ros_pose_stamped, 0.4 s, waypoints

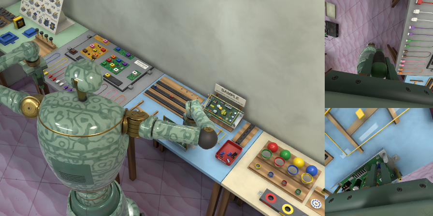R 317 -470 55, 0 0 -100, -79 -61 0, 12. L 338 357 257, 0 -1 -100, 78 -62 1, 29. Base. Camera -897 -521 1602, 66 11 -75, 20 -98 2
right_pose: {position: {x: 0.3167, y: -0.4697, z: 0.0552}, orientation: {x: -0.896, y: 0.443, z: 0.002, w: 0.001}}
right_gripper: {position: 0.0115}
left_pose: {position: {x: 0.3381, y: 0.3566, z: 0.2568}, orientation: {x: 0.900, y: 0.436, z: -0.002, w: 0.005}}
left_gripper: {position: 0.0289}
base: {forward: 0.0000, left: 0.0000, turn_left: 0.000}

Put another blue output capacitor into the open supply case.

right_pose: {position: {x: 0.3168, y: -0.4696, z: 0.0524}, orientation: {x: -0.896, y: 0.444, z: 0.001, w: 0.001}}
right_gripper: {position: 0.0000}
left_pose: {position: {x: 0.3379, y: 0.3567, z: 0.2570}, orientation: {x: 0.900, y: 0.436, z: -0.002, w: 0.005}}
left_gripper: {position: 0.0191}
base: {forward: -0.0001, left: -0.0001, turn_left: 0.000}
